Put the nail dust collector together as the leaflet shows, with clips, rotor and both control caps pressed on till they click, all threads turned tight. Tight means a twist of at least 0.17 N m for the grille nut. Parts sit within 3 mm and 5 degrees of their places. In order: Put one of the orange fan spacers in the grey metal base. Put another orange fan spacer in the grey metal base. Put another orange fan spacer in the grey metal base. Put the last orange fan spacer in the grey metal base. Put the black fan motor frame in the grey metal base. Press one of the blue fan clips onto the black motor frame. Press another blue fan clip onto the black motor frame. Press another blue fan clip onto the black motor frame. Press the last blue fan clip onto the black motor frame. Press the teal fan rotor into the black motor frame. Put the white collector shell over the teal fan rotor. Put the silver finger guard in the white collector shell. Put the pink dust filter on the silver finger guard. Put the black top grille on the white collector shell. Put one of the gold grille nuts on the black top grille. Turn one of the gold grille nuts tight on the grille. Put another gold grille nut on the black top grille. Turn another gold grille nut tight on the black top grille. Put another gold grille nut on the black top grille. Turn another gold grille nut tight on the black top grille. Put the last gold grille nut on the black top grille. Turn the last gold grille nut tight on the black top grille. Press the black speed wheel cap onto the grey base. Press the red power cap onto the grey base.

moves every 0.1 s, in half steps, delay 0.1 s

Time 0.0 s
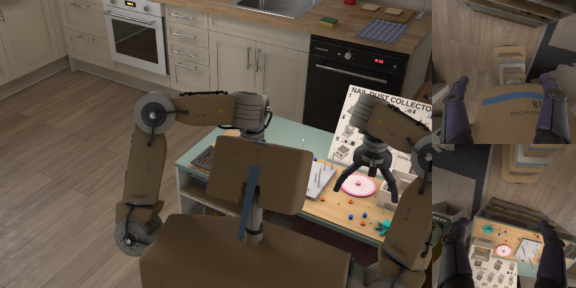C534 R592707495500600500405500532126t500426646i500574647e605641440 L518703501500600500595500468126t500575646i500426647e462638486

R498498498 L498498498
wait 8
Rt500501500i500499500
Rt500512500i500488500
hold
Rt500510499i500490499
Rt500507499i500490499
Rt500506500i500489500
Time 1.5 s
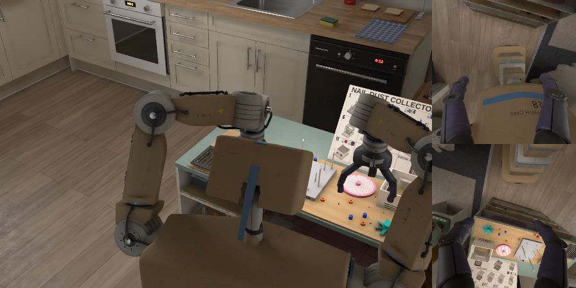C534 R592707495500600500405500532107t500438646i500561647e605641440 L518703501500600500595500468126t500575646i500426647e462638486

Rt500506500i500488500
Rt500506500i500488498
Rt500507500i500488494
R496496496t500508500i500487488
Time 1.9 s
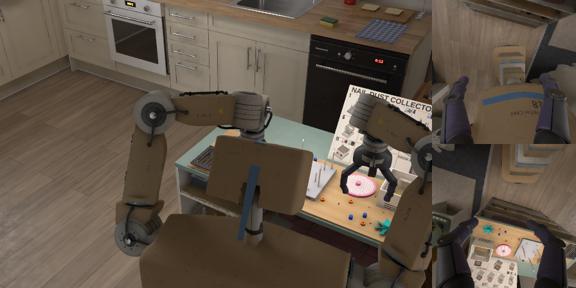C534 R592707495500600500405500532085t500446646i500547646e605641440 L518703501500600500595500468126t500575646i500426647e462638486

Rt500508499i500487486
R496496496t500508496i500489490
Rt500508492i500490495
Rt500509490i500491499
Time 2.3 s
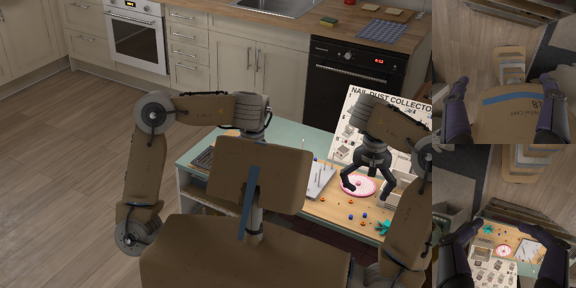C534 R592707495500600500405500532057t500456645i500530632e605640440 L518703501500600500595500468126t500575646i500426647e462638486

Rt500512488i500495500
Rt500510492i500496500
Rt500507496 L498494498
R498498498t500505499i500499500e504496506 L498490498e500492500
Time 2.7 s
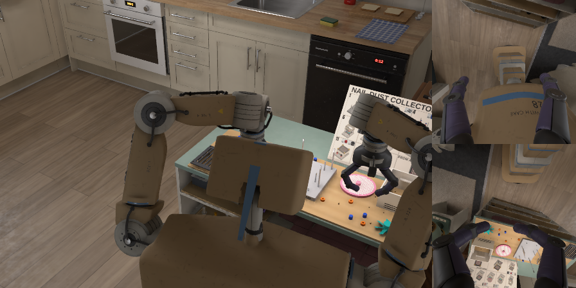C534 R592707495500600500405500532036t500470631i500523631e605640440 L518703501500600500595500468126t500575646i500426647e462638486

Rt500505500e510492506 L496486498e500488502
Rt500505500i500499500e512490508 L496484498e500484504
R498500498i500500499e514490508 L498480498e502482502
Ri500501500e516488508 L498476498e502478500
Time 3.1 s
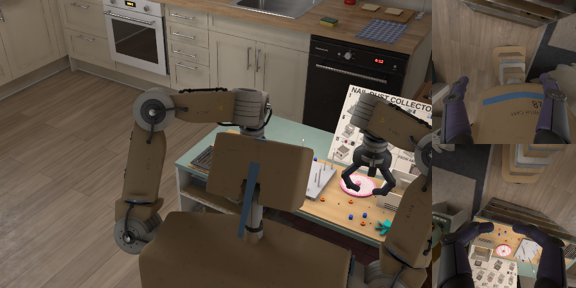C534 R592707495500600500405500532028t500476630i500521631e607639440 L517701501500600500595500468126t500575646i500426647e462636485

Ri500501500e516486510 L498474498e502476500
Re516484510 L498468498e502472500
Re518482512 L498466498e502468500
Re518482512 L498464496e502466500
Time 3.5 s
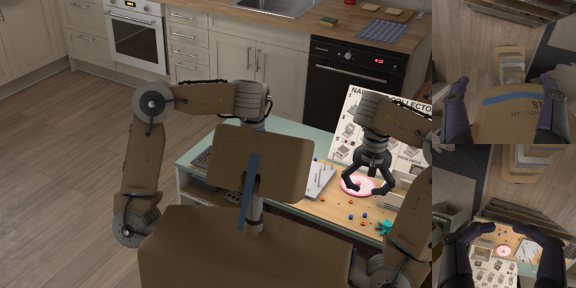C534 R592707495500600500405500532027t500478630i500522630e611636442 L518695501500600500595500468126t500575646i500426647e462630485

Re518480512 L498462498e502464500
Re518478514 L498460498e502462500
Re518478516 L498458498e502460500
Re516478516 L496456498e502460498
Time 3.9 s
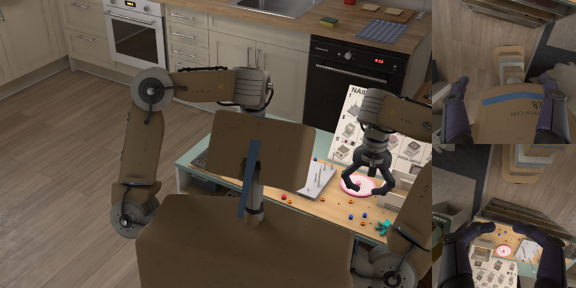C534 R592707495500600500405500532027t500478630i500522630e615631444 L518687501500600500595500468126t500575646i500426647e462622485

Re514478516 L496456498e502460496
Re512478516 L498454498e502458496
Re512478516 L498452498e504458496
Re510478516 L496454498e504460496
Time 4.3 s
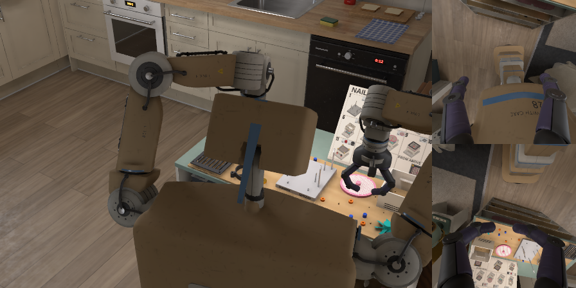C534 R592707495500600500405500532027t500478630i500522630e618626447 L518677501500600500595500468126t500575646i500426647e462612484

Re508478516 L496454498e504460496
Re508480518 L498454498e504460496
Re508480518 L498456498e502460498
Re508480518 L498456498e502460500
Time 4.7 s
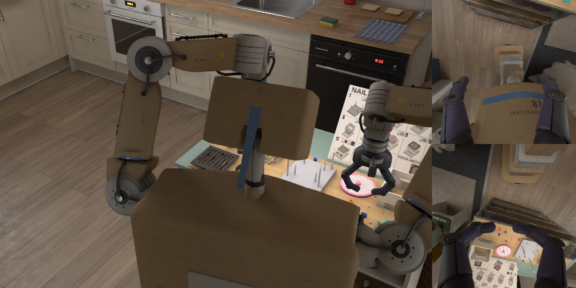C534 R592707495500600500405500532027t500478630i500522630e620621450 L518668501500600500595500468126t500575646i500426647e462603482

Re506480518 L496460498e502462502
Re504480518 L496460498e500462502
Re504482518 L496462498e500462504
Re504482518 L496464498e500462506
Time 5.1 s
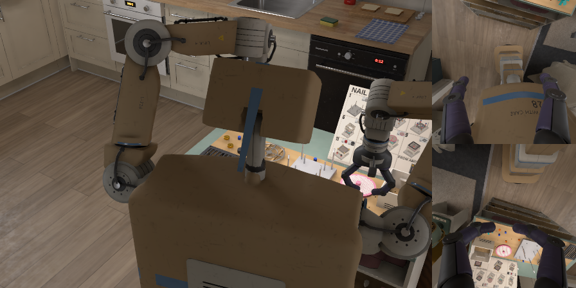C534 R592707495500600500405500532027t500478630i500522630e622616453 L518659501500600500595500468126t500575646i500426647e462594482

Re504482518 L498466498e500462510
Re502484516 L498470496e500468508
Re500488512 L496474496e502476504
Re500492510 L496476498e502480500
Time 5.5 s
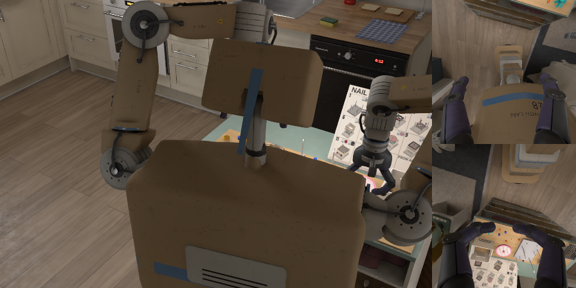C534 R592707495500600500405500532027t500478630i500522630e623612457 L518652501500600500595500468126t500575646i500426647e462586484

Re500494510 L496480498e502482498
R498494498 L496484498e502486500
L498488498e502490500
L498490498e504494500
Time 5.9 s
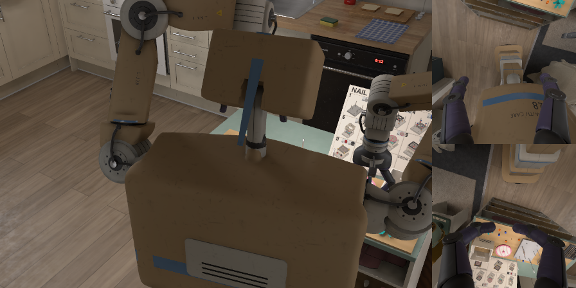C534 R592707495500600500405500532027t500478630i500522630e623610458 L518648501500600500595500468126t500575646i500426647e462582483

Le504498500
hold
hold
B501501502
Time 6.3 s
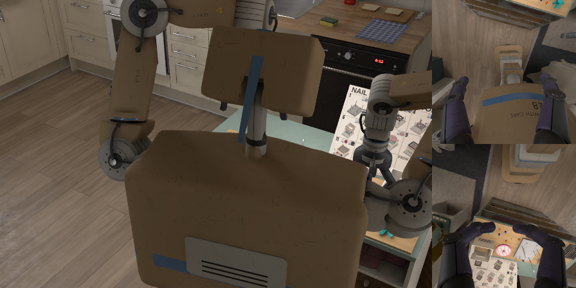C534 R592707495500600500405500532027t500478630i500522630e623609459 L518647501500600500595500468126t500575646i500426647e462581483

B505502507
B511504513
R496498502 L496500502 B517506520
B523509527
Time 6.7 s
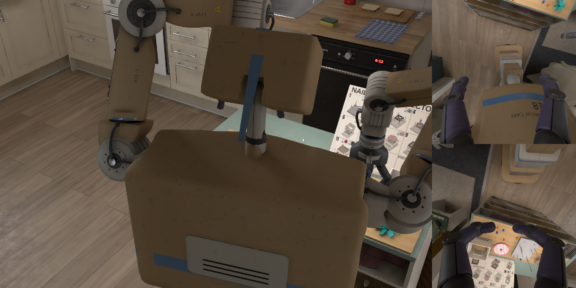C534 R590707500500600500404500529027t500478630i500522630e622609464 L516647504500600500596500471126t500575646i500426647e460581485

B528511534
B531513539
B536515544
B539516547
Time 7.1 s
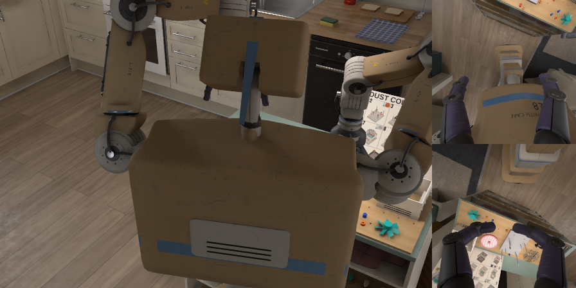C534 R581707523500600500402500518027t500478630i500522630e617609487 L506647519500600500598500482126t500575646i500426647e454581492

B541517550
B542518552
B541518551
B541517550
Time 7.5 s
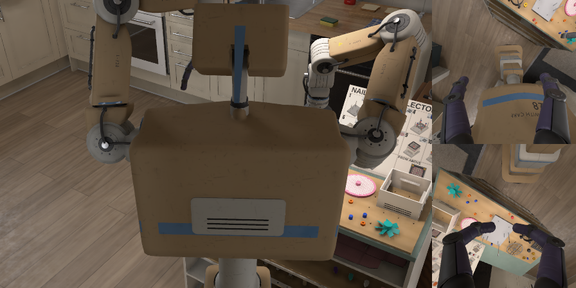C534 R564707552500600500400500503027t500478630i500522630e606609521 L491647536500600500600500497126t500575646i500426647e443581502

B541517550
B539516548
B535514543
B533514539
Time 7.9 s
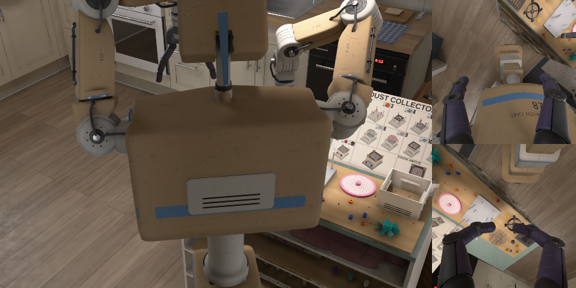C534 R543707576500600500401500488027t500478630i500522630e589609553 L473647550500600500599500512126t500575646i500426647e431581509

B528512533
B523509528
B517507522
B511505514
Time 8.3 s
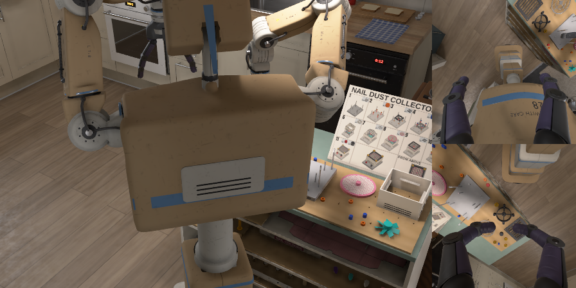C534 R528707591500600500402500479027t500478630i500522630e575609574 L460647558500600500598500521126t500575646i500426647e422581513

B505502506
hold
hold
hold
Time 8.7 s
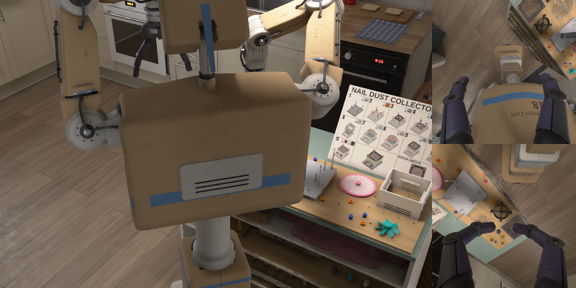C534 R525707593500600500403500477027t500478630i500522630e571609578 L458647559500600500597500523126t500575646i500426647e420581514

hold
hold
hold
hold
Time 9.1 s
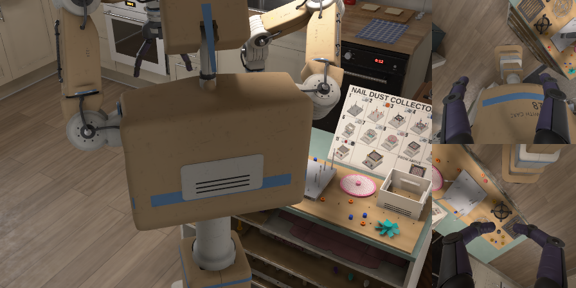C534 R525707593500600500403500477027t500478630i500522630e571609579 L458647559500600500597500523126t500575646i500426647e420581514

R504494494500498500500
R512494494500496500500
R530510490500492500500e530520506
R548532485500486500500e550540511
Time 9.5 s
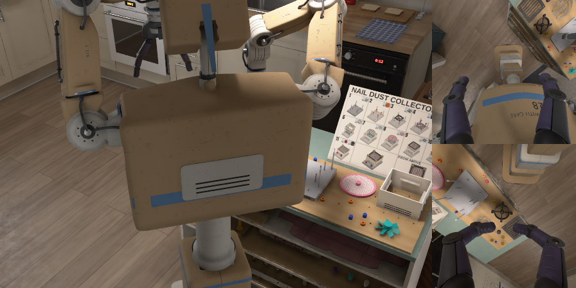C534 R527707593500600500403500475027t500478630i500522630e572609578 L459647559500600500597500523126t500575646i500426647e420581514

R568550481500478500500e566560511
R582560477500474500500e576562503
R586562475502474500500e580566493
R584560473502474498500e578568485
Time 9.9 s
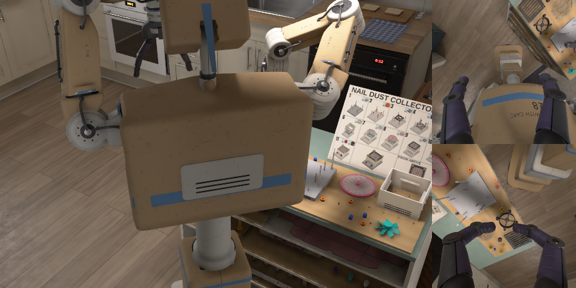C534 R543719589499600499409499459027t500478630i500522630e587620579 L459647559500600500597500523126t500575646i500426647e420581514

R586562473500472498500e582570473
R584562475500472498500e576568465
R584562475502474500500e577568451
R586562475502474500500e573562441
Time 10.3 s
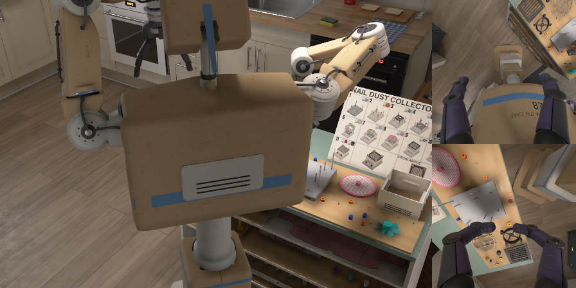C534 R562733583499600499419499441027t500478630i500522630e604635573 L459647559500600500597500523126t500575646i500426647e420581514

R586562475502472498500e565558437
R582560475502472498500e555552433 Le504502502
R568556479500478500500e537538444
R554552483500482500500e525528458
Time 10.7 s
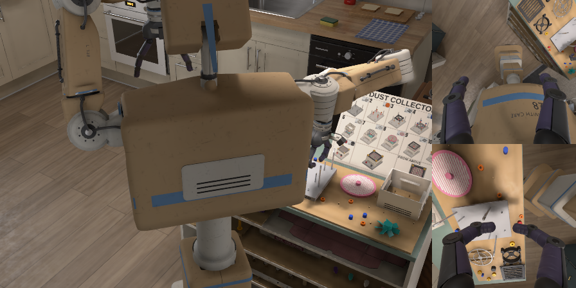C534 R580747578499600499433499426027t500478630i500522630e619648559 L459647559500600500597500523126t500575646i500426647e420581514

R534554488502488498500e508526482
R514556494
R502558498
R498558498
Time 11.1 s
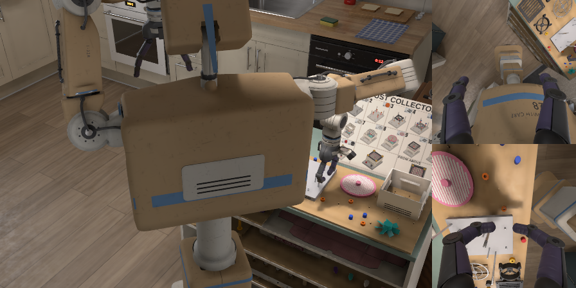C534 R587761577500600499438499422027t500478630i500522630e622654555 L459647559500600500597500523126t500575646i500426647e420581514

R496558496
R498556496
R498544498
R498526498
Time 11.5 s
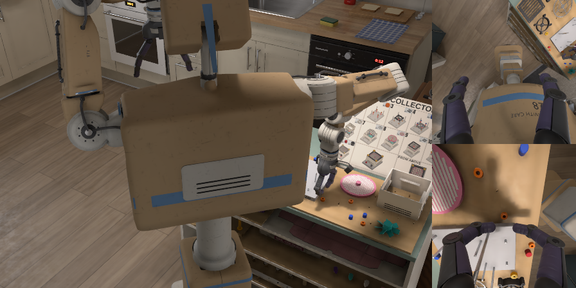C534 R587774577500600499438500422027t500478630i500522630e617660560 L459647559500600500597500523126t500575646i500426647e420581514

R498512496
hold
hold
hold
hold
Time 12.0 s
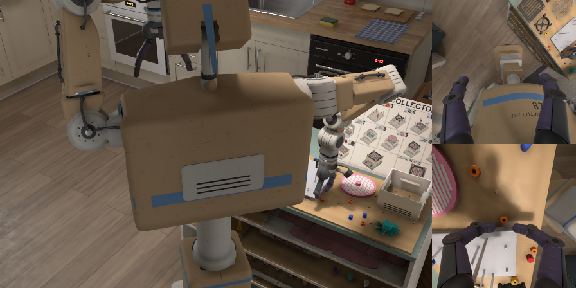C534 R587777577500600500438500422027t500478630i500522630e616663561 L459647559500600500597500523126t500575646i500426647e420581514

R498496498
R498494500
hold
hold
hold
R498498498
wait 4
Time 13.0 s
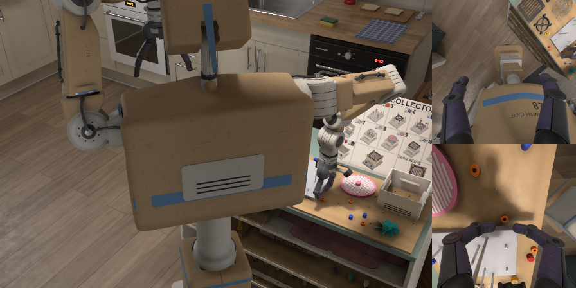C534 R587777577500600500438500422027t500478630i500522630e616662561 L459647559500600500597500523126t500575646i500426647e420581514

R498508496
R498520494
R498528496
R498530498
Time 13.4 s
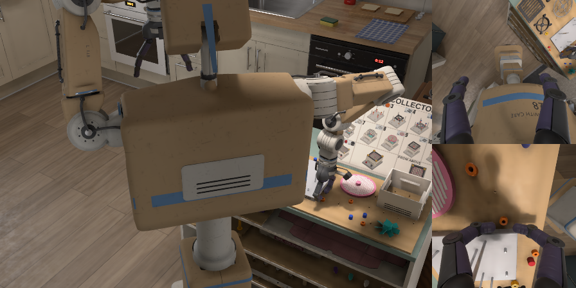C534 R587780577500600500438500422027t500478630i500522630e615664562 L459647559500600500597500523126t500575646i500426647e420581514

R498522498
R498512496
hold
hold
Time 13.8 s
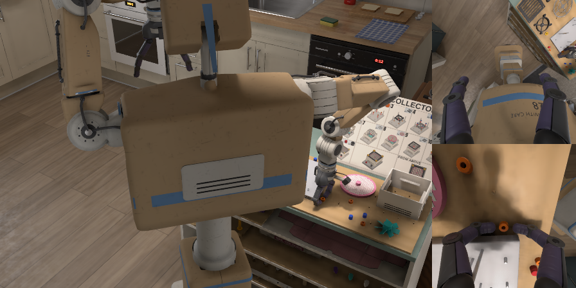C534 R587785577500600500438500422027t500478630i500522630e613667563 L459647559500600500597500523126t500575646i500426647e420581514

Ri500500501
Rt500505500i500496500
hold
Ri500495500
Rt500503500i500496500
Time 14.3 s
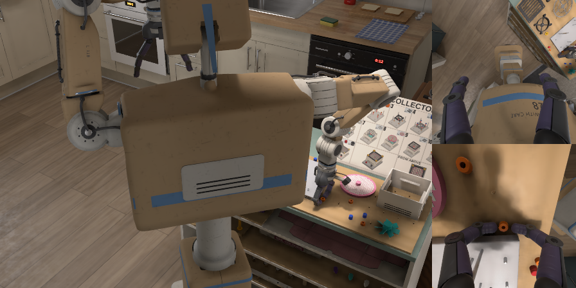C534 R587785577500600500438500422021t500481630i500519630e613667563 L459647559500600500597500523126t500575646i500426647e420581514

Ri500496501
Ri500496501
Rt500503501i500496501
R500500498t500503500i500495500
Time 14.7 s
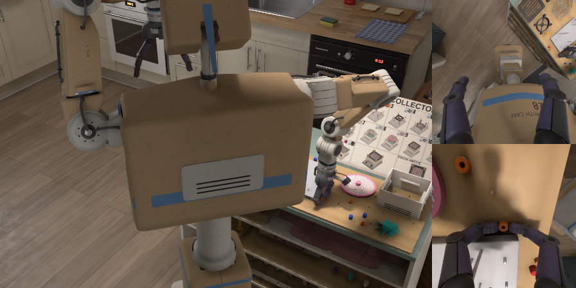C534 R586785576500600500438500422016t500483630i500516630e613667563 L459647559500600500597500523126t500575646i500426647e420581514

Rt500504500i500495500
Rt500499500i500499500
Rt500501499i500497498
R500502498500500500500t500502498i500494497
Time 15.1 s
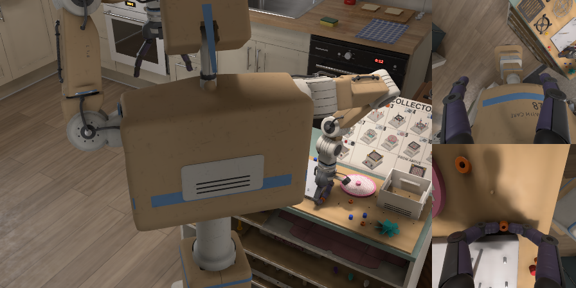C534 R586785576500600500438500422013t500485630i500514630e613667563 L459647559500600500597500523126t500575646i500426647e420581514

R500500498
hold
Rt500503500
hold
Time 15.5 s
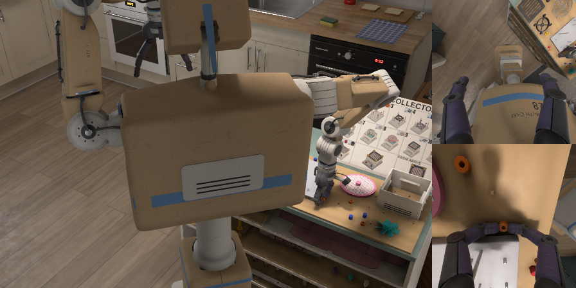C534 R586785577500600500438500422011t500485629i500513629e613668563 L459647559500600500597500523126t500575646i500426647e420581514

hold
R500490498
R500478498
R500462502500506500500
